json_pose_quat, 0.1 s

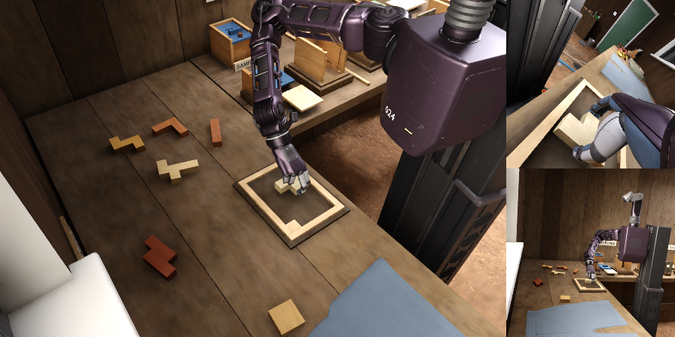R 275 -138 37, 0 0 -100, -25 97 0, 50, tips 13 8 104, 20 71 105, 5 71 105, -9 35 47, -18 35 43. Base. Camera 608 469 795, -24 -66 -72, -94 35 -1
{"arm": {"position": [0.275, -0.138, 0.037], "rotation": [0.001, 0.128, -0.992, 0.001], "gripper": 0.050, "thumb": [0.013, 0.008, 0.104], "index": [0.020, 0.071, 0.105], "middle": [0.005, 0.071, 0.105], "ring": [-0.009, 0.035, 0.047], "little": [-0.018, 0.035, 0.043]}, "base": [0.000, 0.000, 0.000]}

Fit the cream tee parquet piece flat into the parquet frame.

{"arm": {"position": [0.273, -0.139, 0.031], "gripper": 0.035, "thumb": [0.014, 0.027, 0.102], "index": [0.019, 0.062, 0.104], "middle": [0.005, 0.060, 0.103]}}
